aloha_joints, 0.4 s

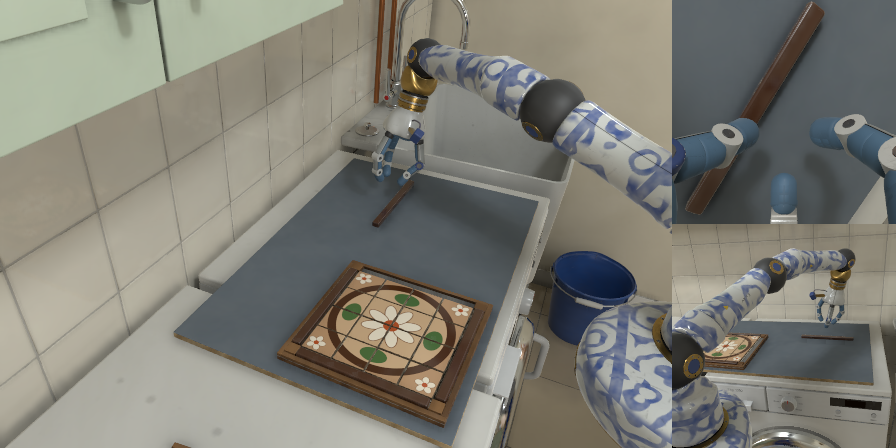R joints 16 68 -40 36 53 87 -43, 663 -235 82, 13 25 -96, 99 4 14, 37, tips 0 -26 147, 23 13 147, -23 14 147. Torso joints 518. Base. Camera 307 768 651, 36 -75 -55, -90 -44 2
[0.280, 1.180, -0.704, 0.632, 0.927, 1.520, -0.752, 0.26, 0.000, -0.026, 0.147, 0.023, 0.013, 0.147, -0.023, 0.014, 0.147, 0.518, 0.000, 0.000, 0.000]

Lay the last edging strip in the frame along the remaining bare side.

[0.257, 1.218, -0.706, 0.512, 0.771, 1.593, -1.169, 0.26, 0.000, -0.026, 0.147, 0.023, 0.013, 0.147, -0.024, 0.013, 0.147, 0.518, 0.000, 0.000, 0.000]
